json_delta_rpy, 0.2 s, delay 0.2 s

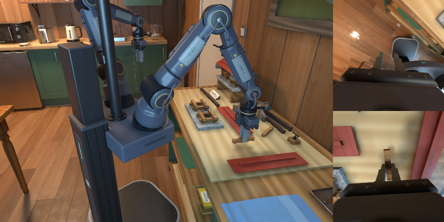R 359 -432 61, 0 -1 -100, -43 -90 1, 15. L 316 327 283, 0 0 -100, 0 -100 0, 29. Base. Camera -418 -873 610, 55 71 -44, 78 -62 -1

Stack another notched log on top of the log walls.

{"right": {"position": {"x": 6.3, "y": 46.0, "z": 10.4}, "rotation": {"roll": 0.0, "pitch": 0.0, "yaw": -0.7}, "grip": 0.00}, "left": {"position": {"x": 0.0, "y": 0.3, "z": -0.1}}}
